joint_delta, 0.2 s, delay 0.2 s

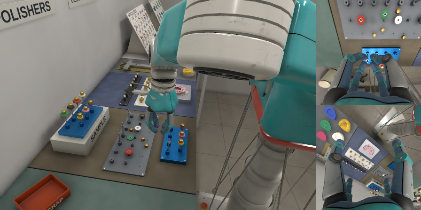R joints 113 73 -75 115 123 -97 -21, 354 -223 1182, 0 0 -100, 0 100 0, 126, tips 0 -73 123, 72 0 123, 0 72 123, -72 0 123. L joints 104 64 -105 120 -80 64 32, 393 222 962, 1 0 -100, 78 -63 1, 15, tips 0 14 123, 14 0 123, 0 -14 124, -14 0 124. Torso joints 454. Camera 293 676 1341, 20 -81 -55, -96 -26 4

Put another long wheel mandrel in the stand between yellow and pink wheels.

R501500501499501498500500 L467408526250568539334501t500500500i500500500m500500500r500500500 T499
